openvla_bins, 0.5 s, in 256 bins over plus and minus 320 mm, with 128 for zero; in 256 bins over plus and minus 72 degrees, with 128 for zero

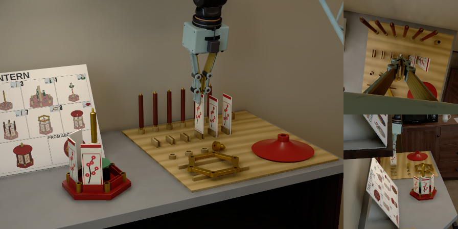R 89 -60 1842, -7 89 45, 89 -15 43, 2. Camera 675, 0 -95 -31

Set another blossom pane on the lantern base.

104 135 86 128 73 109 0
